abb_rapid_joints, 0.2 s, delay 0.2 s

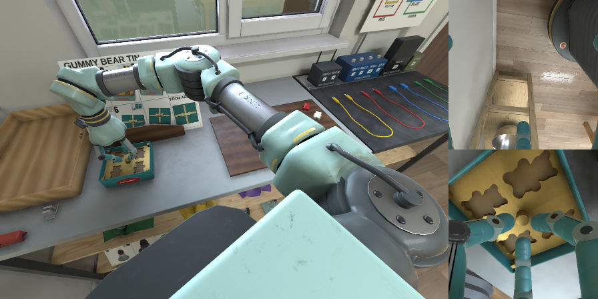R joints 93 7 -99 68 -114 101 -66, 563 -3 67, -3 0 -100, 10 -100 0, 22, tips 0 -19 145, 15 9 145, -17 10 146. L joints 36 117 -33 139 -99 93 -68, 223 431 168, 0 0 -100, 30 -95 0, 142, tips 0 82 147, 71 -41 147, -71 -41 147. Torso joints 355. Base. Head -37 50. Camera 86 -44 525, 51 -39 -77, -61 -80 0
T_ROB_R: MoveAbsJ [93.4,6.9,-99.1,68.5,-113.7,101.2,-66.3], vmax, fine, tool0;
T_ROB_R: g_MoveTo 21.6;
T_ROB_R: Set_thumb [0.0,-19.0,144.9];
T_ROB_R: Set_index [15.3,8.9,144.5];
T_ROB_R: Set_middle [-17.1,9.7,145.6];
T_ROB_L: MoveAbsJ [36.3,116.8,-33.1,139.4,-99.0,92.9,-68.4], vmax, fine, tool0;
T_ROB_L: g_MoveTo 142.1;
T_ROB_L: Set_thumb [0.0,82.0,146.6];
T_ROB_L: Set_index [71.1,-41.1,146.5];
T_ROB_L: Set_middle [-71.1,-41.1,146.5];
Set_torso [354.9];
Set_base [0.0,0.0,0.0];
Set_head [-37.3,50.1];

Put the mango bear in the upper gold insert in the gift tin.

T_ROB_R: MoveAbsJ [96.5,18.6,-96.5,82.8,-112.8,106.9,-44.1], vmax, fine, tool0;
T_ROB_R: g_MoveTo 51.9;
T_ROB_R: Set_thumb [0.0,-34.0,146.6];
T_ROB_R: Set_index [28.8,17.1,146.0];
T_ROB_R: Set_middle [-29.7,16.8,146.3];
T_ROB_L: MoveAbsJ [36.2,116.8,-32.9,139.5,-99.0,93.0,-68.3], vmax, fine, tool0;
